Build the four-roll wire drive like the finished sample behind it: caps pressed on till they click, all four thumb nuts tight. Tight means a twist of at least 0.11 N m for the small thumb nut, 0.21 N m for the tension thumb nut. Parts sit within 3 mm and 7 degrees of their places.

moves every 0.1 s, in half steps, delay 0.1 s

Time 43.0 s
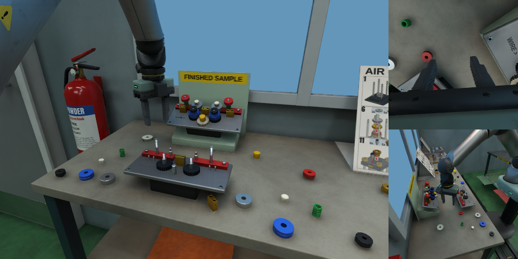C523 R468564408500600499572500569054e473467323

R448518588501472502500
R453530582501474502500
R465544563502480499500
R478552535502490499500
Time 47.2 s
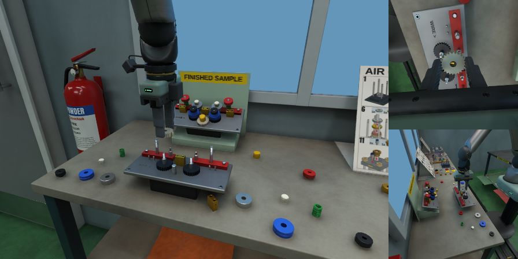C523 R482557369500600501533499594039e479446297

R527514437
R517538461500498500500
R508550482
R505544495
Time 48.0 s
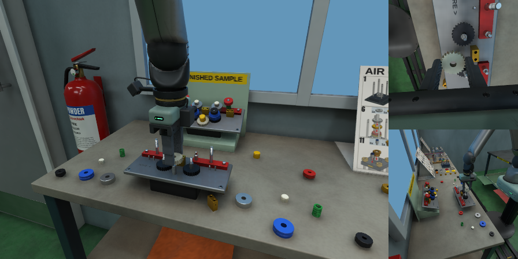C523 R487567357500600501531500595039e482444293

hold
R500500500
hold
R500502500
R500512500
R498522501
R498528501
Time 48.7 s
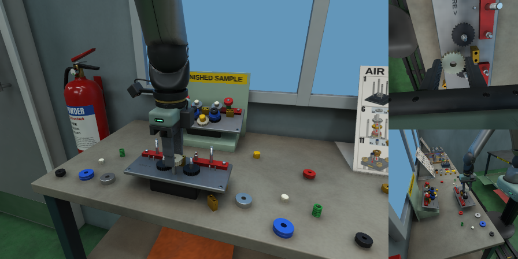C523 R487569357500600501530499595039e483444294

R500528500499500498500
R502526501
R501524502500500500500
R500514500
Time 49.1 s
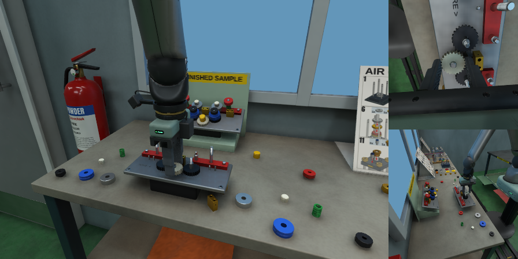C523 R487575357501600500530500595039e483447298

hold
hold
hold
R500502500500500500514
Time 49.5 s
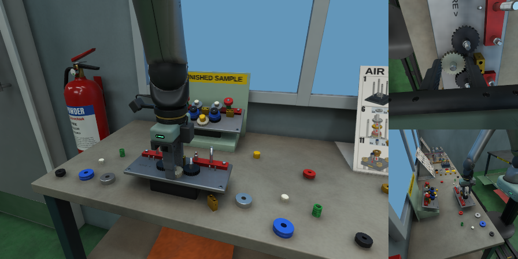C523 R487576357500600500530500595039e484448299

R500502500500500500505
hold
hold
R500490500
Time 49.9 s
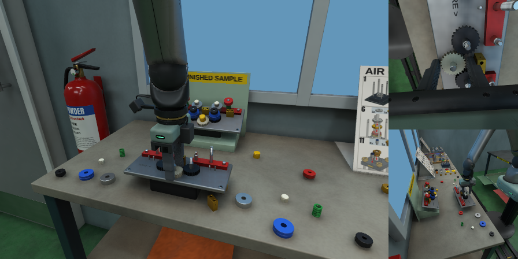C523 R487577357500600500530500595044e484448299

R500476500
R501460498501502502500
R507446494502506506500
R516452483505514513500
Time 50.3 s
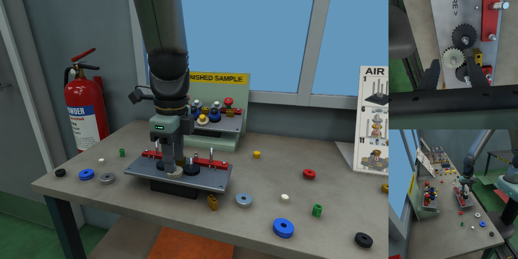C523 R488570357499600501532500595044e483446296

R527478470510526522500
R539502461514536529482
R547516459519542534500
R549522458523542533500
